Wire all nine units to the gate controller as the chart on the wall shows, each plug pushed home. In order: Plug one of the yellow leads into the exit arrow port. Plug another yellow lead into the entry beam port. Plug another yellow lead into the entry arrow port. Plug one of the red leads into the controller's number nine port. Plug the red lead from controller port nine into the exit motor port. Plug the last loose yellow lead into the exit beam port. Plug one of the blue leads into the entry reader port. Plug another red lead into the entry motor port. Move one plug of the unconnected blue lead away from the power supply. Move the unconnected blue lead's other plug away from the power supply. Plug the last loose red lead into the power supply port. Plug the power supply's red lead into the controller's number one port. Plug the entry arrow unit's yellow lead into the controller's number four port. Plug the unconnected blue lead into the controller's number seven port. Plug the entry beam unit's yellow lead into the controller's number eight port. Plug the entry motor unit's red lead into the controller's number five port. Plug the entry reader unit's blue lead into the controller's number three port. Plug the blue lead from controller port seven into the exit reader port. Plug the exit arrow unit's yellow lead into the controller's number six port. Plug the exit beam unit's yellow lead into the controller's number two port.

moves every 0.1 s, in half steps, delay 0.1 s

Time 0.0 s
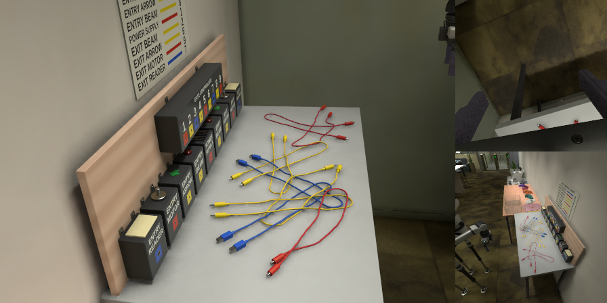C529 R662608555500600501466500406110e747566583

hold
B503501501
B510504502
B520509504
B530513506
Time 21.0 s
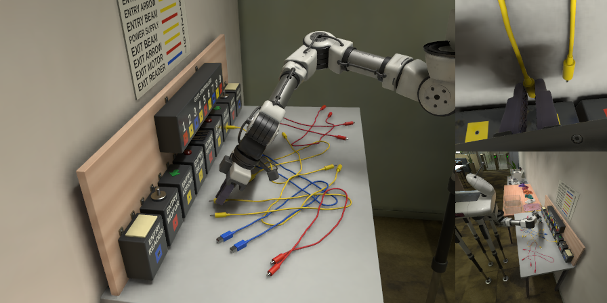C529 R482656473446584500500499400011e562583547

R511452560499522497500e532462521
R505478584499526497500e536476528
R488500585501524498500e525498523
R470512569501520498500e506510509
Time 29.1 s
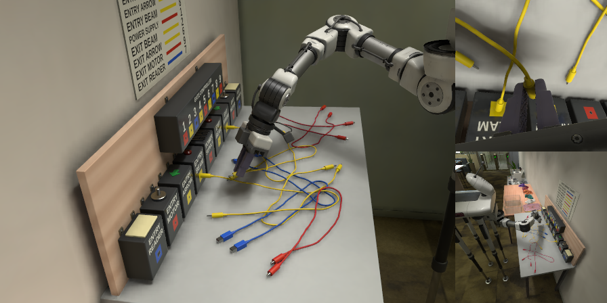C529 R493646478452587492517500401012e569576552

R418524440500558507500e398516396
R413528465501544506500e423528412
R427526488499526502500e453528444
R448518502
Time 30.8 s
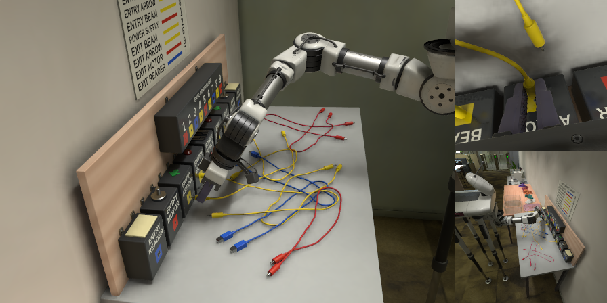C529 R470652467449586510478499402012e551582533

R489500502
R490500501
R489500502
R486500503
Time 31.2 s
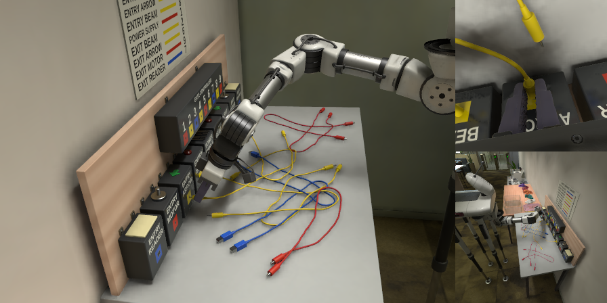C529 R469652468450586510478499402012e551583533

R485500505501500503500
R486500503
R484500506
R480500509501500506500
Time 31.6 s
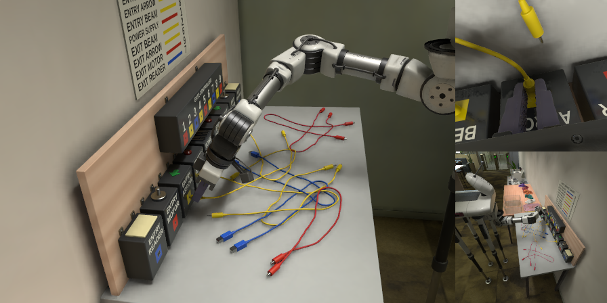C529 R468652468450586510478499402012e551583532

R477500509
R476500511501502506500
R478500512501502506500
R474500514502502508500
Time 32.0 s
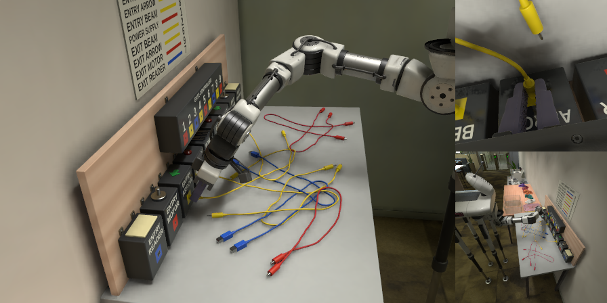C529 R467652468450586511478499402011e550584532

R471500515e499496497
R470500517
hold
hold
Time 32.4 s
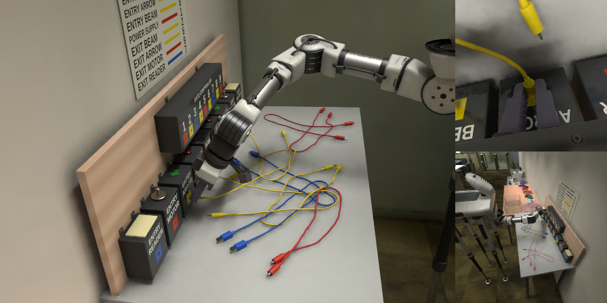C529 R467652468449586510478499402011e550583532

R487500506502500504500
R501500498500500500516
R504500498
hold
R503500499
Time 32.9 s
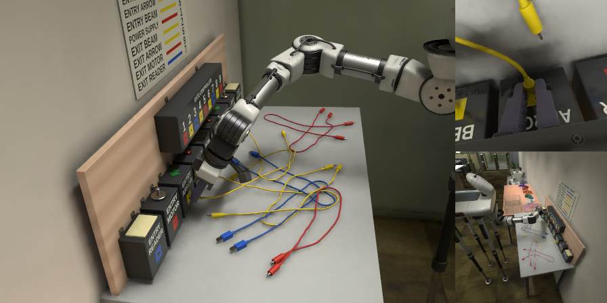C529 R467652468450586510478499402011e550583532

hold
hold
R503498499
R513484499
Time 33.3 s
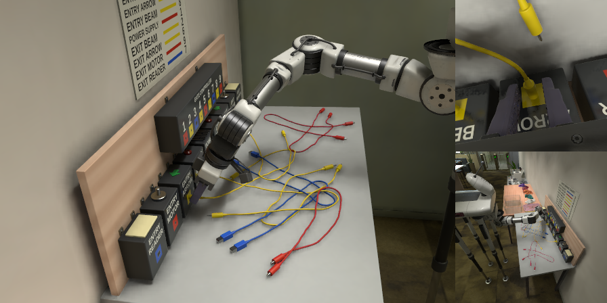C529 R467652468449586510478499402027e551583532

R527468498500498500500e513476513
R550458511500488500500e534462539
R570456528500478500500e556460565
R585468550500464500500e583470592
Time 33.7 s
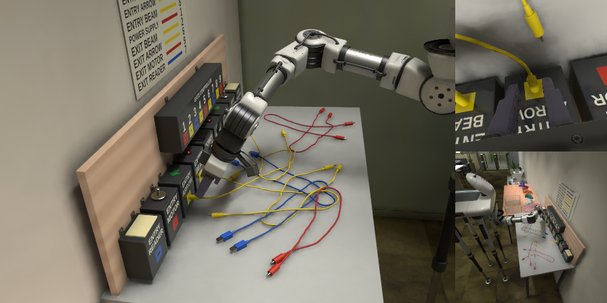C529 R475646469449585508483499401027e557577540

R590482563498450499500e605484606
R591494573498440499500
R588500574498434499500
R586502570500432500500
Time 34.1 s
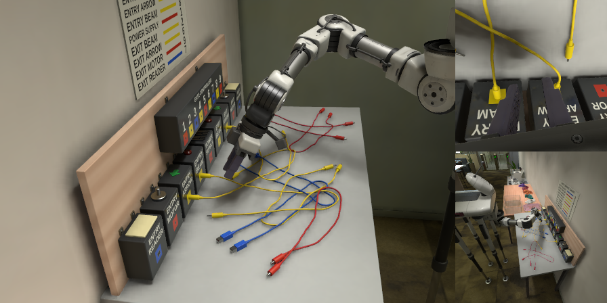C529 R493642483449585489520499402027e581576561

R581502566500430500500
R578502564498430499500
R577502562498430499500
R575502560499430502500
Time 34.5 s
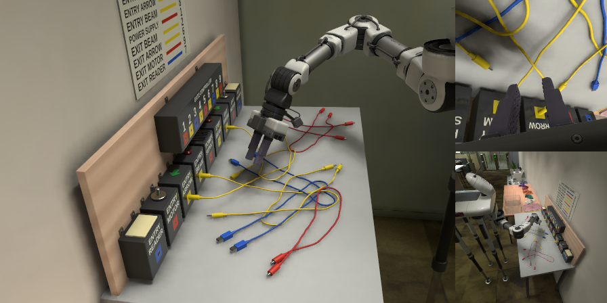C529 R510643497460585467563500423027e606584573

R575502560499430502500e581562522
R575502560498430499500e565554513
R575502560498430499500e548544507
R574500562500430500500
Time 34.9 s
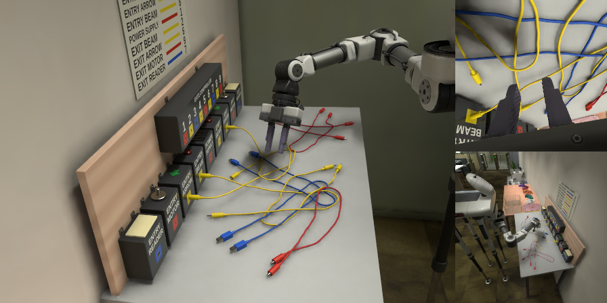C529 R526643509479585452592501462027e620596577

R575502565500430500500
R575504568498430499500e523524501
R578502572498430499500e523508501
R581502574500430500500
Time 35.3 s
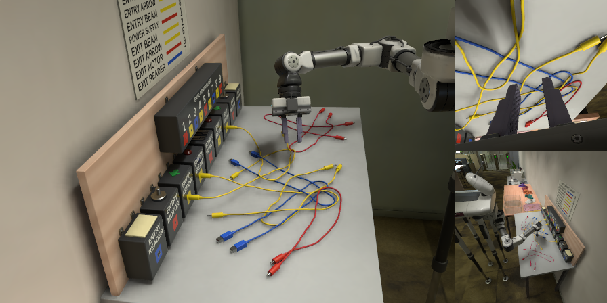C529 R541643523504585448599502510027e626600577

R583502575501430498500
R586502581501430498500e526478500
R590504586500432500500e533438497
R592506590500434500500e539400492
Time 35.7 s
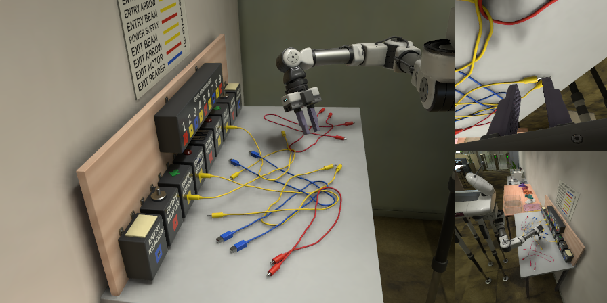C529 R559644539528586457583502556027e633595577

R592512590501438498500e540394486
R579528580501448498500e536438488
R563546565500460500500e532492495
R539550539500476500500e519518500
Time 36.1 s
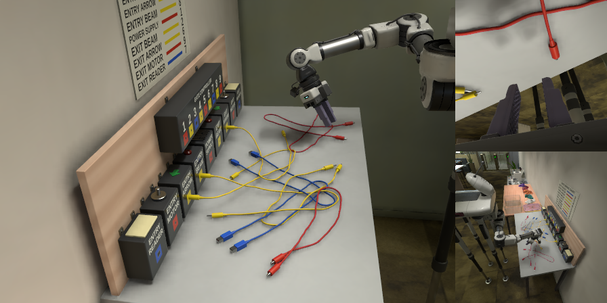C529 R576648556543586472554501584027e641583575

R519542519500488500500e511520502
R504526505
hold
hold
